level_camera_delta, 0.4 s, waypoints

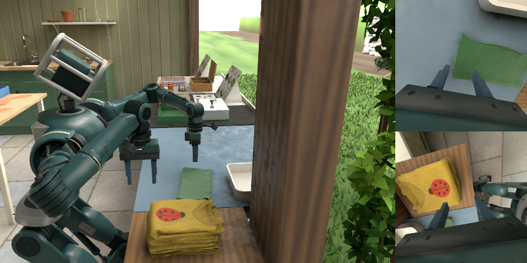R -167 451 865, 0 100 0, -100 0 -8, 60. L -13 577 1315, 0 100 -8, -3 -8 -100, 54. Base. Camera 1454, 0 33 94, 100 1 0

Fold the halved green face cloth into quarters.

L506561498500502500500 B500500500
